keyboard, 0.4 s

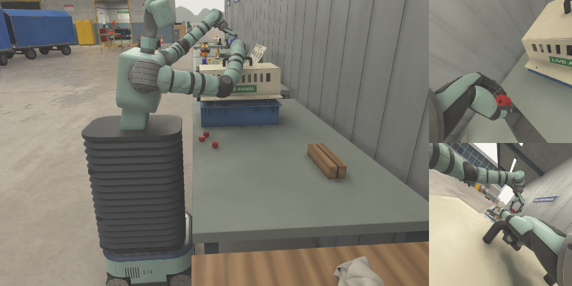R 71 224 1655, -19 86 48, 3 -48 88, 0, tips 54 81 67, 19 32 51, 4 36 45. L 104 147 1977, 0 100 0, -99 0 12, 21, tips 13 -21 104, 18 -54 105, 4 -55 105. Base. Camera 507, -1 37 93, 100 2 0

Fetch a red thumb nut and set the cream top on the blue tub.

R> f9 L> x15
